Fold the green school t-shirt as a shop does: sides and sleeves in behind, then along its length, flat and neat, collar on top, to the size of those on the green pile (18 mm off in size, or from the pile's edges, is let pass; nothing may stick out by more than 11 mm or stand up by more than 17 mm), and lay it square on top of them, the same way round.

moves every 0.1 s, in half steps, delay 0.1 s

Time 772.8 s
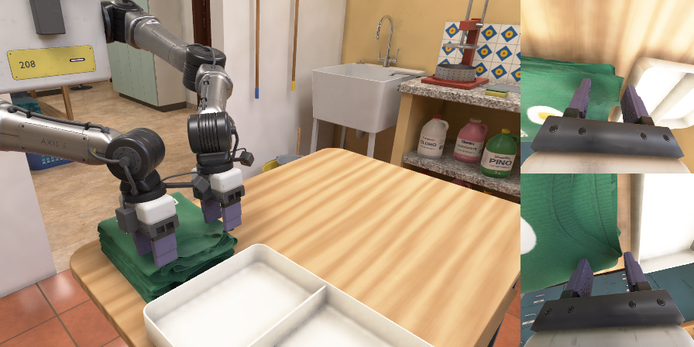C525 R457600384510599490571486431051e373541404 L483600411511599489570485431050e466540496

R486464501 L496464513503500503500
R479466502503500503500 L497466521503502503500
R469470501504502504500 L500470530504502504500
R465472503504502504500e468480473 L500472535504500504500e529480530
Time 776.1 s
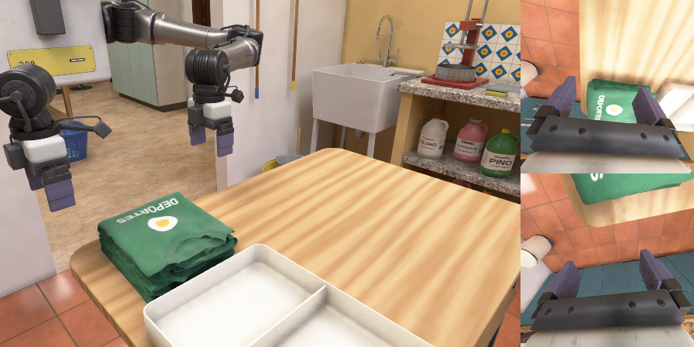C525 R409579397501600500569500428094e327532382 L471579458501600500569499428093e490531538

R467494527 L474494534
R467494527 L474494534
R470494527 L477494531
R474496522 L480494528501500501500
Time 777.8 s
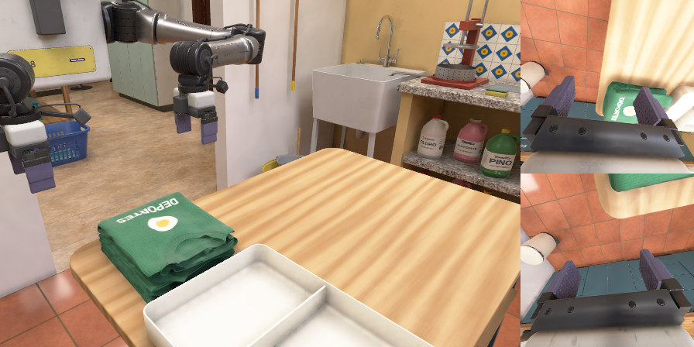C525 R397577407500600500569500428094e320532382 L462577469500600500569500428094e491531545

done
